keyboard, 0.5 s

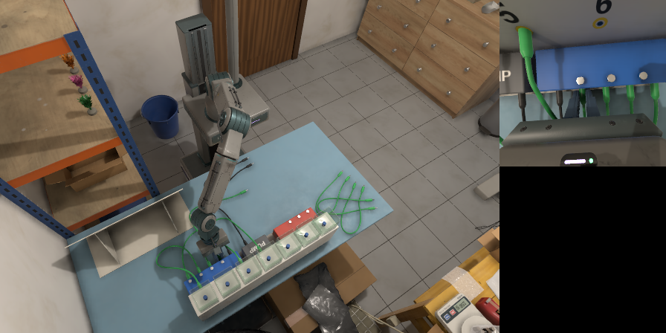R -97 1222 348, 21 92 -33, -85 0 -53, 11. Base. Camera 1266, 2 84 53, 100 -2 0

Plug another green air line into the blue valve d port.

> z15
